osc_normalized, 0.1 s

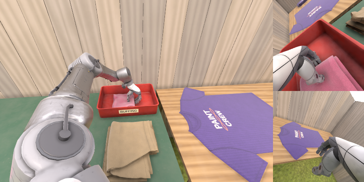R 537 -258 282, 13 13 -98, 97 19 15, 48, tips 13 19 135, 24 83 136, 6 83 135, -11 83 132. L 608 615 31, -21 17 -96, -75 60 27, 40, tips 14 -23 134, 25 -79 135, 7 -79 135, -12 -80 131. Base. Head 46 36. Camera 116 64 656, 56 58 -58, 72 -70 0

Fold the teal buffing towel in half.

[0.000, 0.000, 0.000, 0.000, 0.000, 0.000, 0.08, 0.000, 0.000, 0.000, 0.000, 0.000, 0.000, 0.000, 0.000, 0.000, 0.000, 0.000, 0.000, 0.009, -0.007, 0.009, -0.021, -0.011, -0.002, 0.23, 0.000, 0.000, 0.000, 0.000, 0.000, 0.000, 0.000, 0.000, 0.000, 0.000, 0.000, 0.000, 0.000, 0.000, 0.000, 0.000, 0.000]
